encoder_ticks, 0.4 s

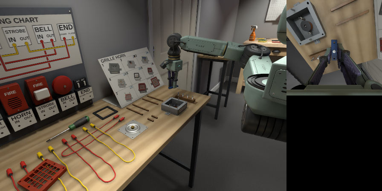R joints 67 103 -78 95 -77 100 -49, 720 -156 95, 1 -1 -100, 98 -17 1, 15. Torso joints 614. Base. Camera 130 483 449, 73 -52 -44, -60 -80 -6
2805,3219,1155,3128,1176,3183,1489,15,614,0,0,2048

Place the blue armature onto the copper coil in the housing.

2849,3237,1188,3319,1241,3160,1433,0,613,0,0,2048
